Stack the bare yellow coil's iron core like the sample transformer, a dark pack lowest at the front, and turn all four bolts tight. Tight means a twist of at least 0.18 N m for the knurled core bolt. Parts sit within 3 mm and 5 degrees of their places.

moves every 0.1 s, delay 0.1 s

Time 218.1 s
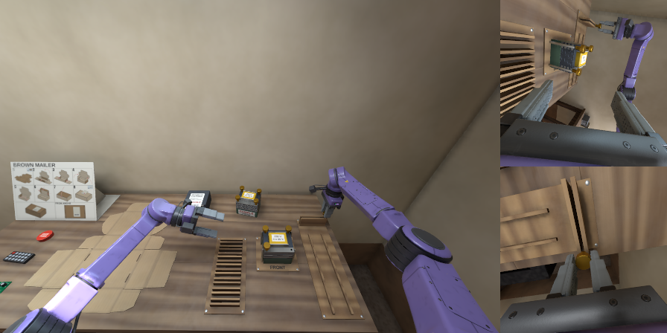C534 R589659386500600500500500600024e594594303 L472632348594534500534406500094e395614268

R499462499500493500500
R494440496500487500500
R485429490500481500500
R470432478500474500500
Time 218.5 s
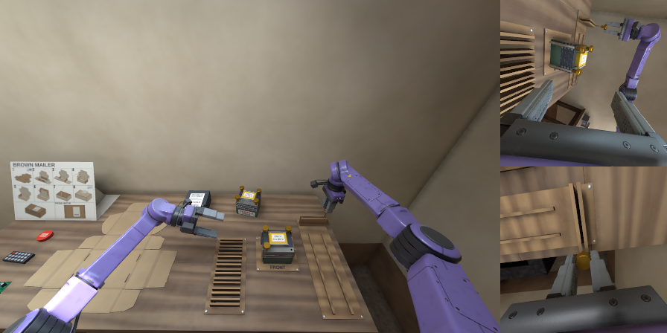C534 R587646385500600501490499600024e598590302 L472632348594534500534406500094e395614268

R456444466500469500500
R445462454499467500500
R438477445499467500500e524495481
R435489438499469500500e520501483
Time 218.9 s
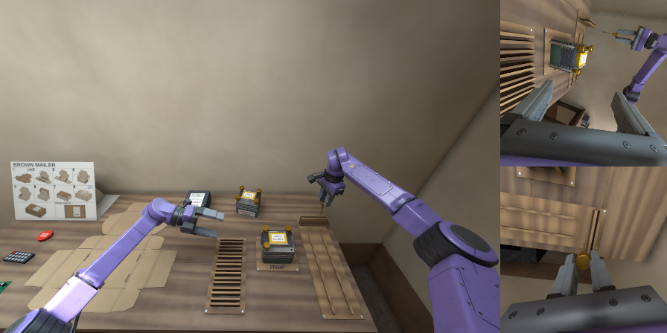C534 R574632375500600501460499591024e606584297 L472632348594534500534406500094e395614268

R434496435499470500500e515505486
R434500434499471500500
R435501434498472500500
R440502439498475500500
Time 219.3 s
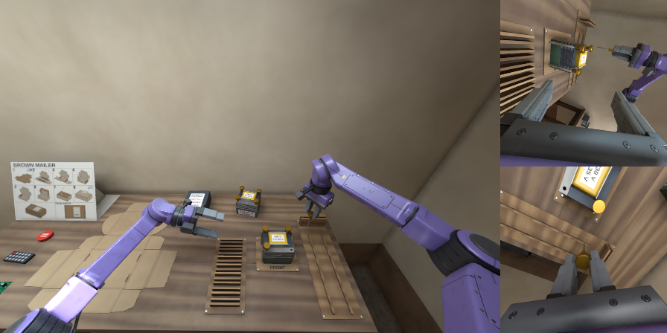C534 R557631359501600501437499578024e609586294 L472632348594534500534406500094e395614268

R448502447499478500500
R461502460499484501500
R473501473499488501500
R484500484
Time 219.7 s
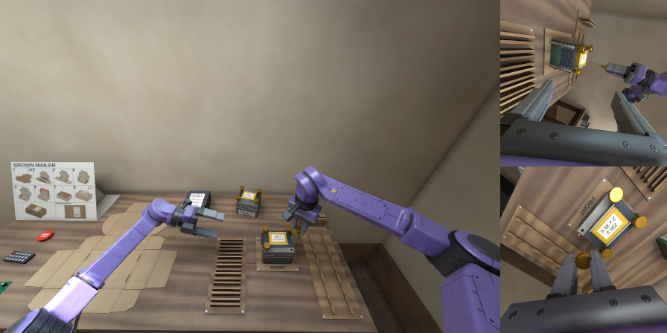C534 R541632343500600501421500561024e609586294 L472632348594534500534406500094e396614268

R492500492
hold
hold
hold
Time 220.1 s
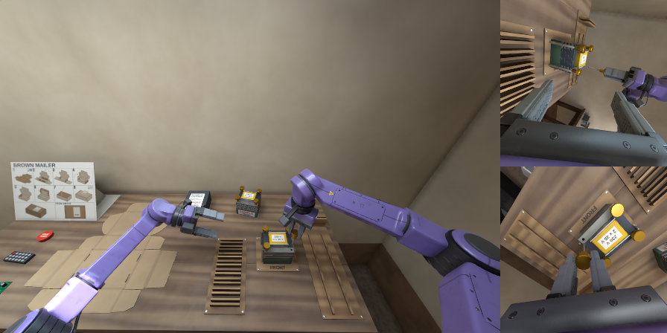C534 R539632341500600500419500559024e608586294 L472632348594534500534406500094e395614268

hold
R500507500
R500514499499500500500
R500519499
R500521499
R500523500
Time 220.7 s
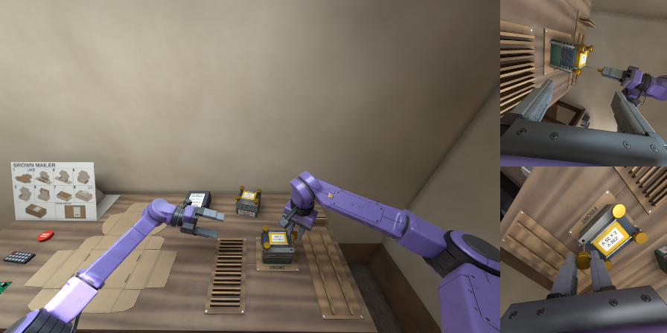C534 R539636340500600499419501559024e608588294 L472632348594534500534406500094e395614268

R500526500e500513498
R500530500e499516498
R500532500
R500528500
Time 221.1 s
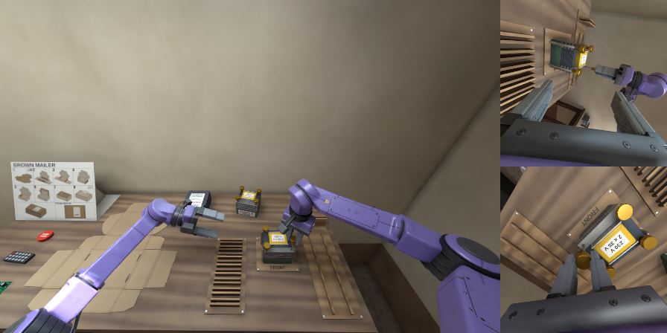C534 R539643340500600499419501559024e608591294 L472632348594534500534406500094e395614268

R500522500
R500515500
R500510499500504500500
R500505500500522500500
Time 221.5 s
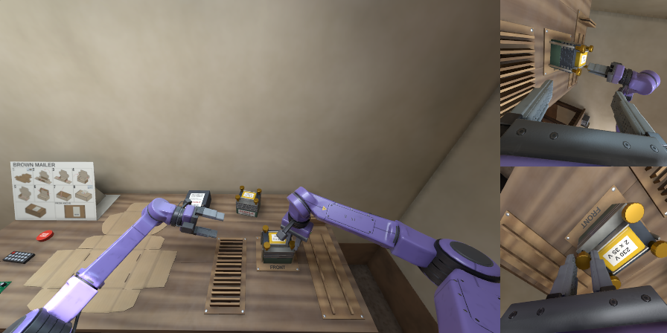C534 R539649340500600499419501559024e608593293 L472632348594534500534406500094e395614268

R500502500500544500500
R500501500500562500500e499512497
R500501500500569499500
R500501500500554499500
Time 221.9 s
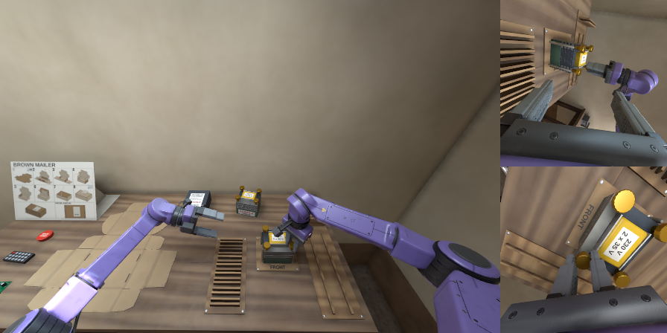C534 R539650341500600499442501581024e608595293 L472632348594534500534406500094e395614268

R500501500500534500500
hold
R500501500500506500500
hold
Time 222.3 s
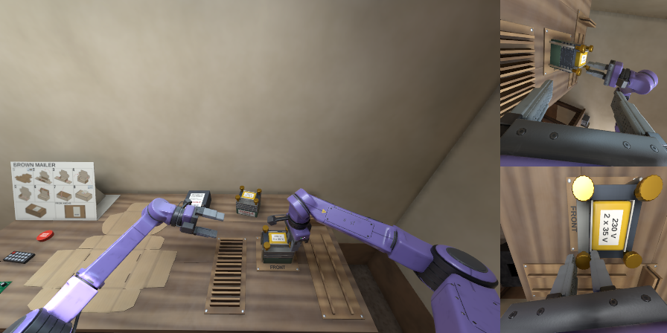C534 R539650341500600499484501599024e608597293 L472632348594534500534406500094e395614268

hold
hold
R500501500500500500510
R500501500500500500503
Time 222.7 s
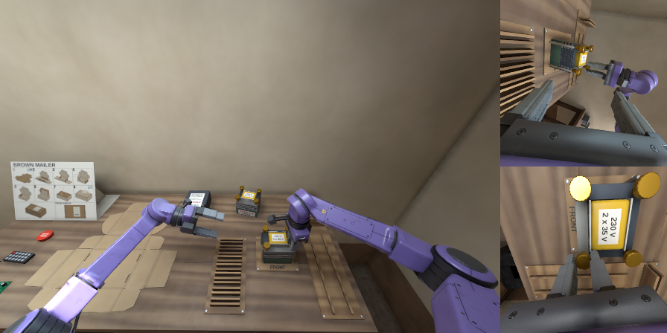C534 R539650341500600499486501599028e608598292 L472632348594534500534406500094e395614268

R500501500
R498501502
R495501504
R487501504
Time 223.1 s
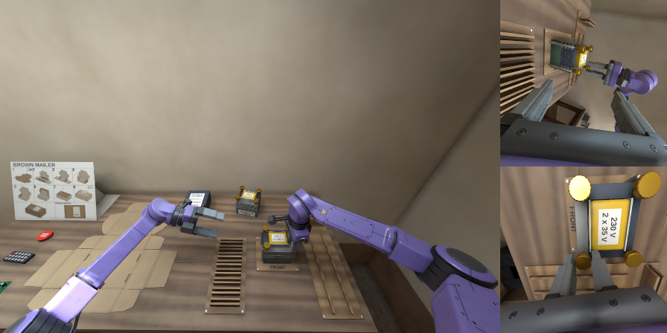C534 R539651341500600499486501599028e607598293 L472632348594534500534406500094e395614268

R480501502
R482500496
R491500491
R515500494
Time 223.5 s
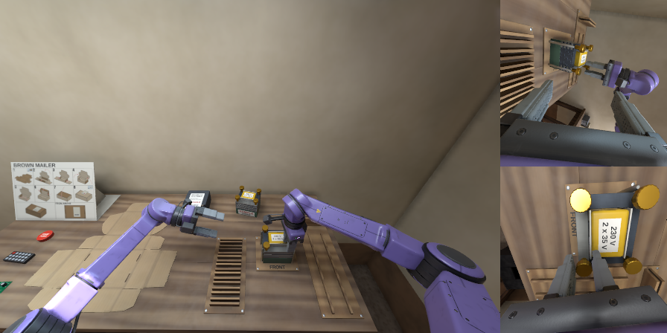C534 R535651341500600499486501599029e604598295 L472632348594535500535406500094e395614268

R537500498e524496479
R539500507
R525500511
R493500508
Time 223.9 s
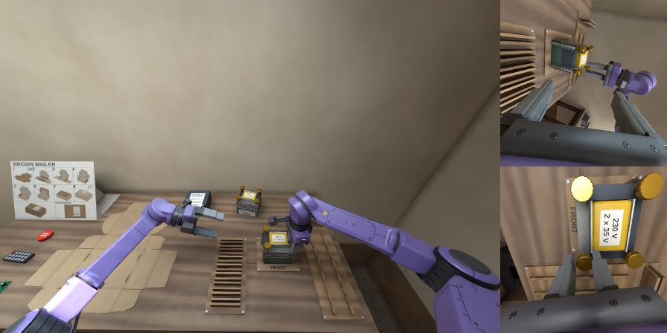C534 R541651340499600500486500599029e610597290 L472632348594534500534406500094e396614267

R466500502
R461499493
R475499489
R507499492
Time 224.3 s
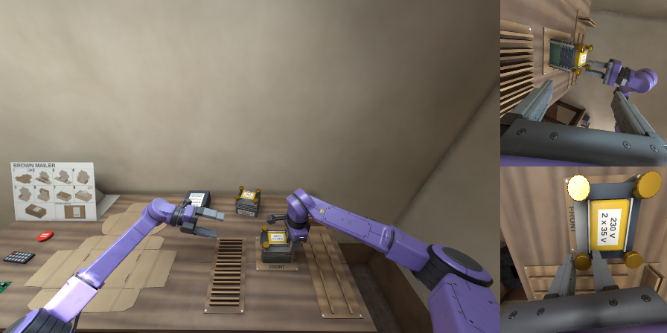C534 R535651341500600499486501599028e605599295 L472632348594535500535406500094e395614268

R535500498
R539500507
R525500511
R492500508e489505509
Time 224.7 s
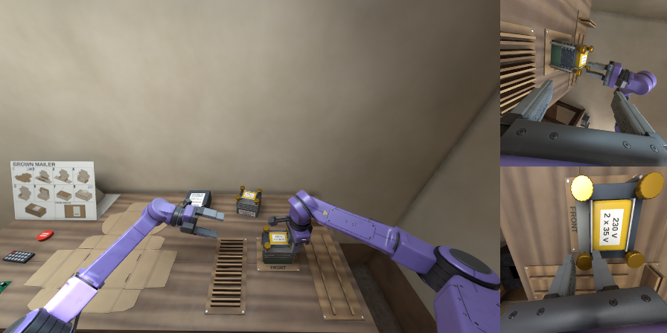C534 R541651340500600500486500599029e610597290 L472632348594534500534406500094e396614267

R465500502e476509519
R461500493e478510516
R475500489
R507500492501500500500
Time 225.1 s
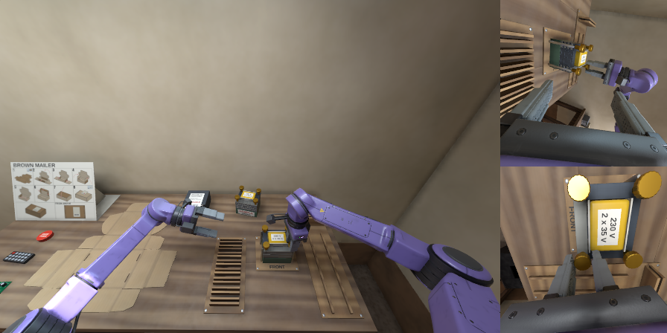C534 R536651341500600498486502599029e605598294 L472631348594535500535406500094e395614268

R535500498
R539499507
R525499511
R492500508
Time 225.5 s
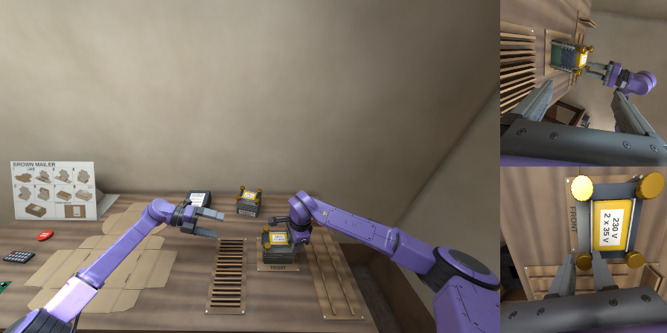C534 R542651340500600500486500599028e610597290 L472632348594534500534406500094e395614268

R465500502e476509519
R461500493
R475500489
R507500492
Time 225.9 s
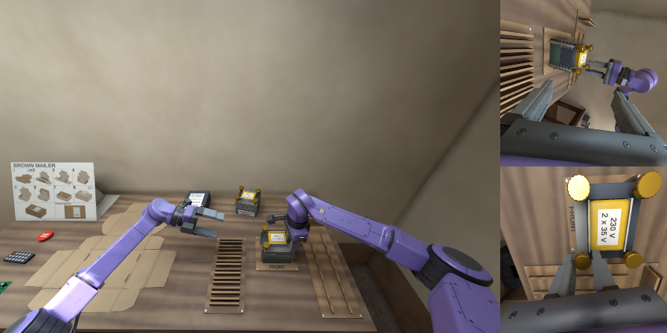C534 R537651341500600499486501599029e605598295 L472632348594535500535406500094e395614269

R534500498
R538499507
R524500511
R492500508
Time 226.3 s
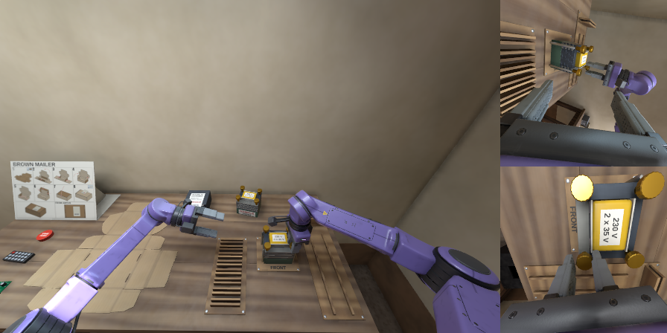C534 R542651340500600500486500599028e610597290 L472632348594534500534406500094e395614268

R465500502e476508519
R461500493e479509516
R475499489
R508499492
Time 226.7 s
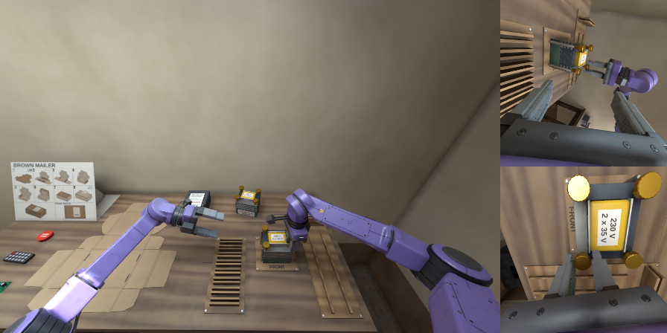C534 R536651341500600499486501599029e605598295 L472632348594535500535406500094e395614269

R535500498
R539500507
R524500511
R492500508
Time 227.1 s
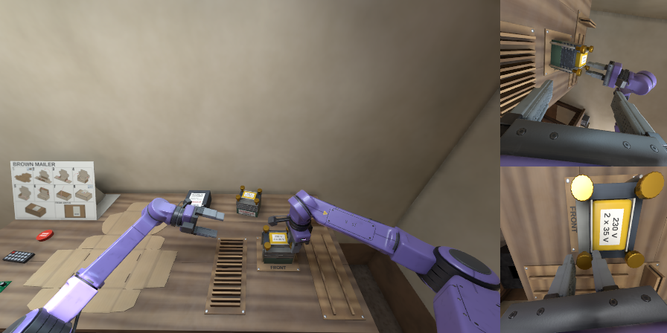C534 R542651340500600500486500599028e610597290 L472632348594534500534406500094e395614268

R465500502e476508519
R461500493e479509516
R475499489e490507506
R507499492
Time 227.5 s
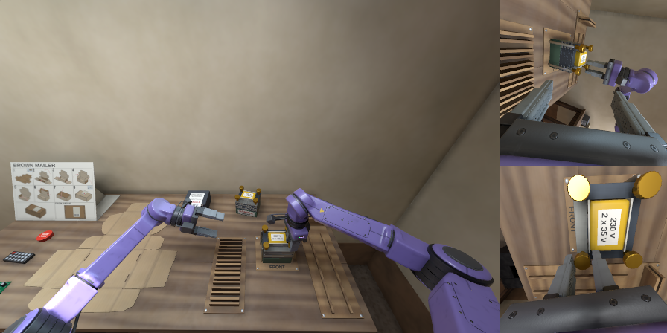C534 R537651341500600499486501599029e605598295 L472631348594535500535406500094e395614268

R534500498
R539500507
R525500511
R492500508
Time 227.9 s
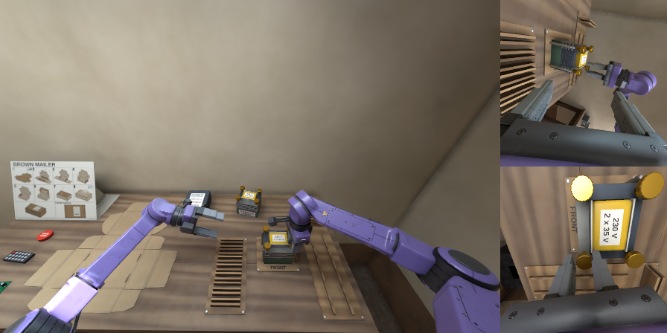C534 R542651340500600500486500599028e610597290 L472632348594534500534406500094e395614268

R465500502
R461500493
R473499489e489508507
R496499490e503503496
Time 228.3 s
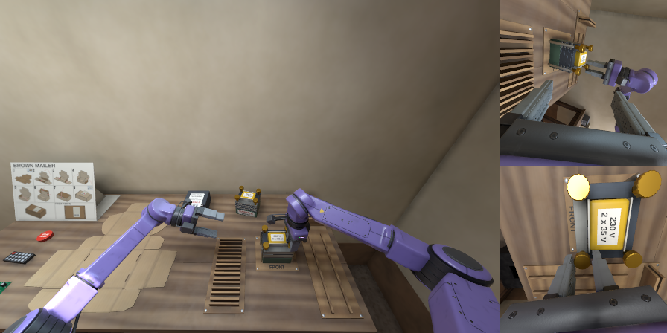C534 R536651341500600499486501599028e604598295 L472632348594535500535406500094e395614268

R514500495
R519500501
R517500505
R510501504499500499472
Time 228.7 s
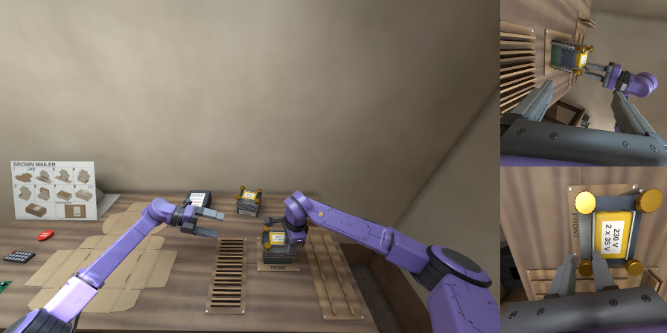C534 R538651339499600500485500599029e608598292 L472632348594534500534406500094e396614268

R505501502
L500500500
R502500500 L500500500
R502500500500513500500
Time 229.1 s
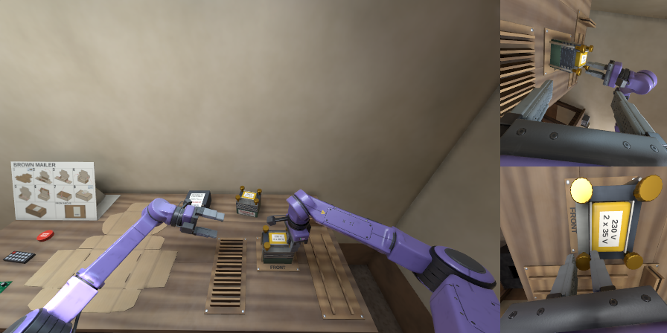C534 R539651341500600499485501599024e608598292 L472632348594534500534406500094e396614268

R502500500500535500500
R502500500500556499500e498511498
R501500500500571499500
R500501500500577499500
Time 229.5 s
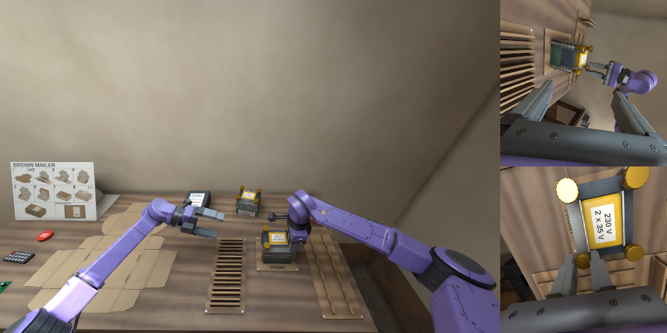C534 R539651341500600500518501598025e607600292 L472632348594534500534406500094e395614268

R500501500500580499500e495518496
R500501500500580500500
R500501500500581500500
R500501499500581500500
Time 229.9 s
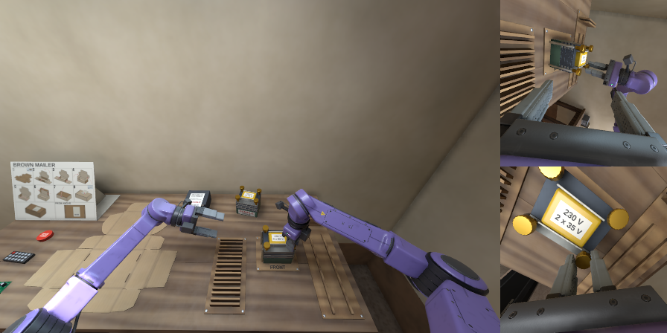C534 R539651341500600500577500564025e606604291 L472632348594534500534406500094e395614268

R500501499500581499500
R500502499499568499500
R499502500499546500500
R499502500499525500500
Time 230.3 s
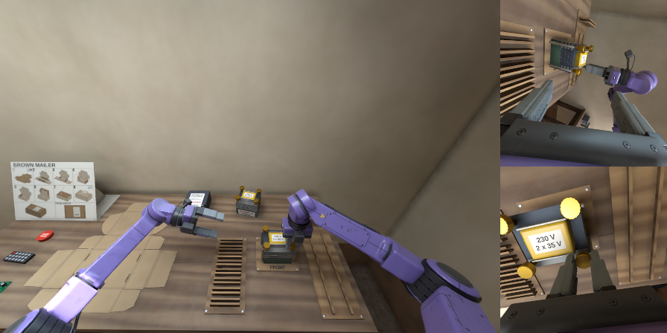C534 R539651341500600500598500481025e604609290 L472632348594534500534406500094e395614268

hold
hold
hold
hold
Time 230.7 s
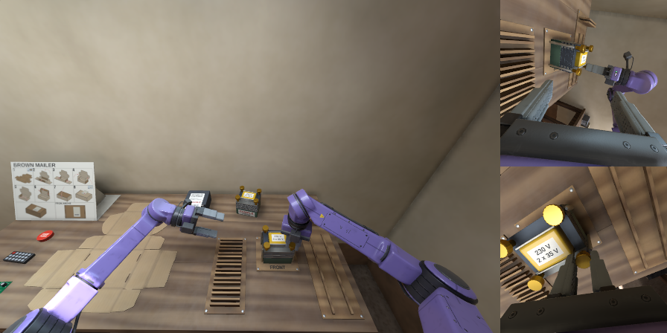C534 R539651341500600499594500467024e604610290 L472632348594535500535406500094e395614268

R499502500500522500500e502497501
R499502500500545500500e502496501
R499502500500566500500
R500501500500572499500e500500500
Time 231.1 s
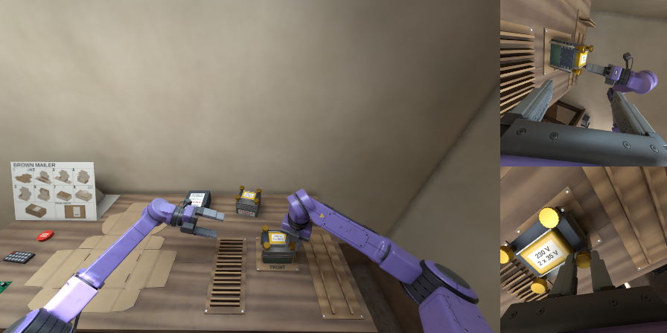C534 R539651341500600499589500453025e604609290 L472632348594535500534406500094e395614268

R499501500500556500500
R500501500500535500510
R500501500500516500500
hold
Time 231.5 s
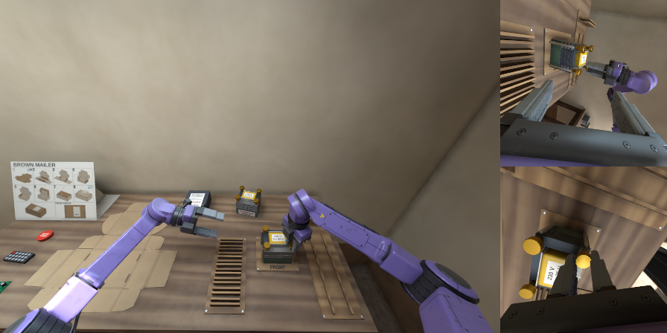C534 R539651341500600499545499411032e604609290 L472632348594534500534406500094e395614268

hold
hold
R499496500
R500491501500497500500
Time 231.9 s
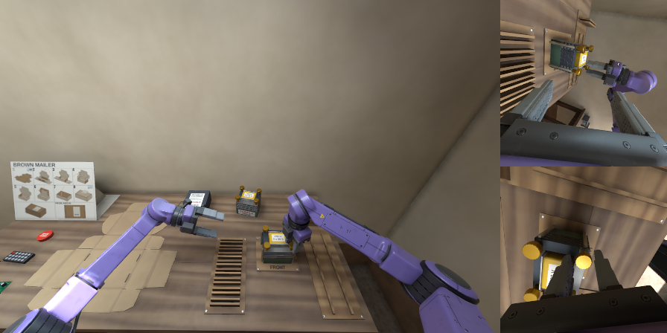C534 R539651341500600499540499408035e604609290 L472632348594534500534406500094e395614268

R500485506500483500500
R500482511500467500500
R500485516500453500500
R500490519500445501500
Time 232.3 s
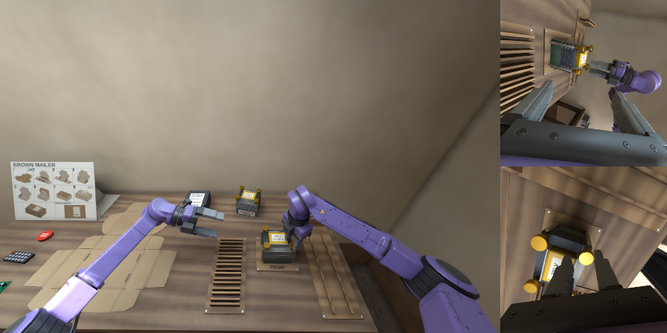C534 R539647342500600499556499417035e604607291 L472632348594534500534406500094e395614268

R500495521500442501500
R500498521500441501500
R500499521500440501500e494487510
R500499521501440501500e493488510
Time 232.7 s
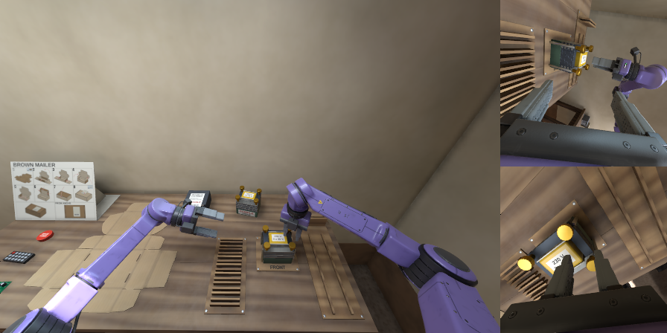C534 R539645349500600499595500469035e602600296 L472632348594535500535406500094e395614268

R500499520501440501500e493489509
R501500521501440501500e493488509
R501502521500440500500e492488509
R501505520500442500500e491490509
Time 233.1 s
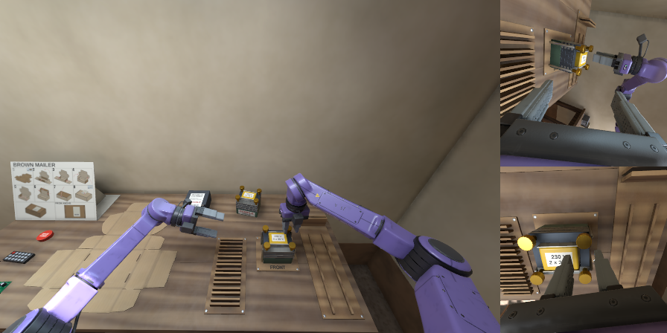C534 R539645354500600499597500522035e601597298 L472632348594534500534406500094e395614268

R500510516500453500500
R500515511500468500500
R500515506501482501500
R500513502
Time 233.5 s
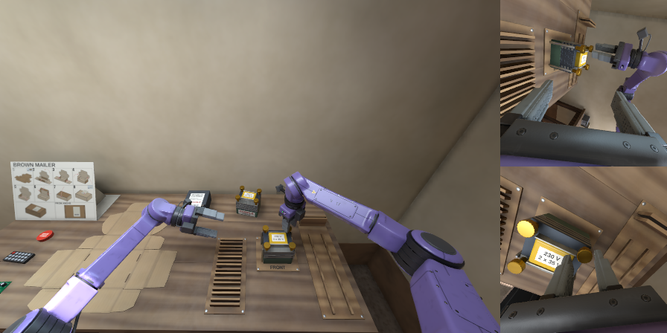C534 R539648359500600499577501564035e598595300 L472632348594534500534406500094e395614268

hold
R500504500500499500465
hold
hold
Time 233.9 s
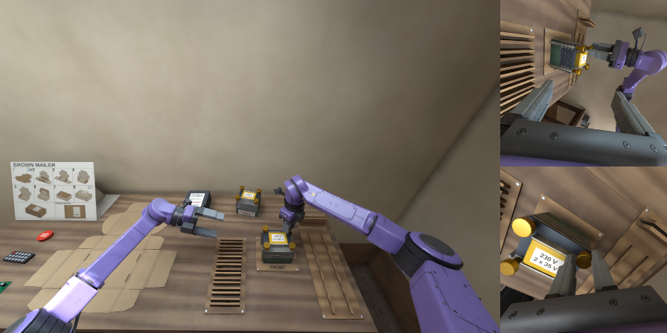C534 R539651360500600499573501568024e598596300 L472632348594535500535406500094e395614268

hold
R499501500500504500500
R499501500500523500500
R499501500500545500500
R499501500500564500500e498513497
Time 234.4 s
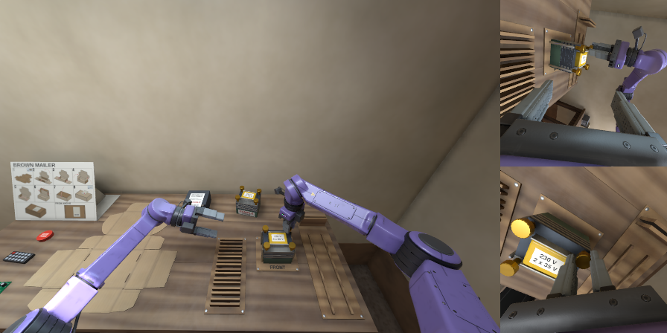C534 R539651360500600499576501565024e598596300 L472632348594535500535406500094e395614268

R499501500500575499500
R500501499500579499500
R500501499500577499500
R499501499500559500500e497514497
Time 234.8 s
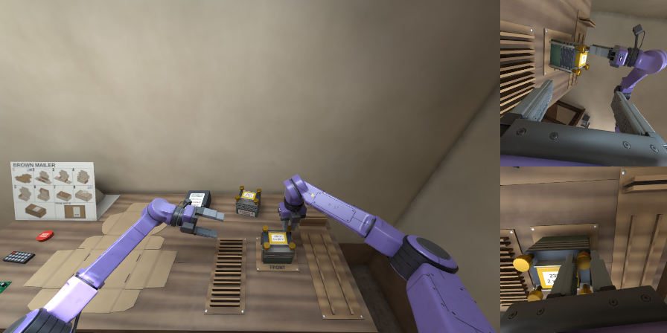C534 R539651360500600499600500493025e597601299 L472632348594535500535406500094e395614268

hold
R499501500
hold
hold
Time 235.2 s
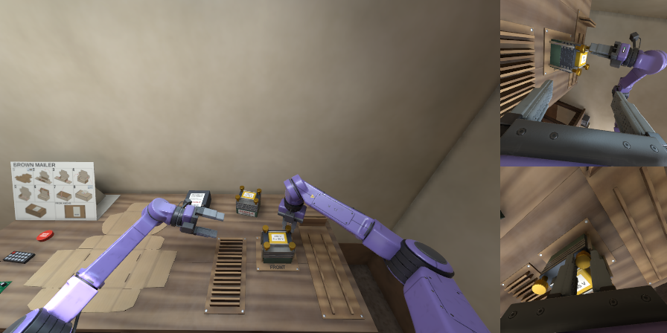C534 R539651360500600499590500456024e596602299 L472632348594535500535406500094e395614268

R499501500500502500500
hold
hold
hold
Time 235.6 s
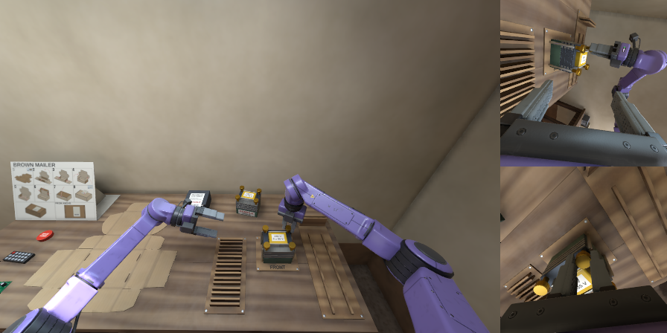C534 R539651359500600499589500454024e596603299 L472632348594535500535406500094e395614268

R500500500500500500500
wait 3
R500500500500500500511
hold
hold
